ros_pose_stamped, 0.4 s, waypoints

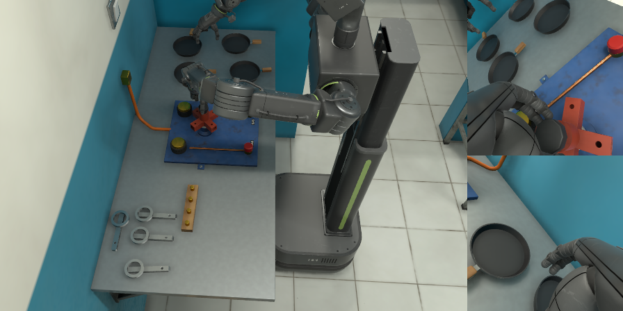R 502 -394 117, 0 0 -100, 97 26 0, 68, tips 13 -1 105, 20 80 105, 5 80 105, -8 34 55, -18 33 50. L 483 -9 127, -1 29 -96, -4 96 29, 39, tips 12 -14 104, 21 -66 105, 5 -65 105, -8 -34 52, -18 -33 47. Base. Camera 321 1041 1279, 3 -59 -81, -100 -5 0
right_pose: {position: {x: 0.5022, y: -0.3943, z: 0.1170}, orientation: {x: 0.610, y: 0.792, z: 0.002, w: 0.001}}
right_gripper: {position: 0.0678}
right_thumb: {thumb_x: 0.0128, thumb_y: -0.0008, thumb_z: 0.1045}
right_index: {index_x: 0.0197, index_y: 0.0796, index_z: 0.1054}
right_middle: {middle_x: 0.0051, middle_y: 0.0796, middle_z: 0.1052}
right_ring: {ring_x: -0.0082, ring_y: 0.0338, ring_z: 0.0553}
right_little: {little_x: -0.0177, little_y: 0.0328, little_z: 0.0504}
left_pose: {position: {x: 0.4826, y: -0.0092, z: 0.1270}, orientation: {x: 0.018, y: -0.989, z: -0.145, w: 0.001}}
left_gripper: {position: 0.0393}
left_thumb: {thumb_x: 0.0121, thumb_y: -0.0135, thumb_z: 0.1044}
left_index: {index_x: 0.0205, index_y: -0.0655, index_z: 0.1053}
left_middle: {middle_x: 0.0052, middle_y: -0.0653, middle_z: 0.1052}
left_ring: {ring_x: -0.0080, ring_y: -0.0340, ring_z: 0.0517}
left_little: {little_x: -0.0185, little_y: -0.0334, little_z: 0.0466}
base: {forward: 0.0000, left: 0.0000, turn_left: 0.000}

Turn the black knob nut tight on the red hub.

right_pose: {position: {x: 0.5022, y: -0.3944, z: 0.1171}, orientation: {x: 0.610, y: 0.792, z: 0.002, w: 0.001}}
right_gripper: {position: 0.0677}
right_thumb: {thumb_x: 0.0129, thumb_y: -0.0011, thumb_z: 0.1045}
right_index: {index_x: 0.0197, index_y: 0.0797, index_z: 0.1053}
right_middle: {middle_x: 0.0052, middle_y: 0.0793, middle_z: 0.1052}
right_ring: {ring_x: -0.0082, ring_y: 0.0338, ring_z: 0.0551}
right_little: {little_x: -0.0175, little_y: 0.0328, little_z: 0.0506}
left_pose: {position: {x: 0.4816, y: -0.0092, z: 0.1274}, orientation: {x: 0.486, y: -0.862, z: -0.123, w: 0.068}}
left_gripper: {position: 0.0397}
left_thumb: {thumb_x: 0.0122, thumb_y: -0.0135, thumb_z: 0.1044}
left_index: {index_x: 0.0209, index_y: -0.0659, index_z: 0.1053}
left_middle: {middle_x: 0.0051, middle_y: -0.0651, middle_z: 0.1053}
left_ring: {ring_x: -0.0080, ring_y: -0.0340, ring_z: 0.0536}
left_little: {little_x: -0.0175, little_y: -0.0323, little_z: 0.0490}
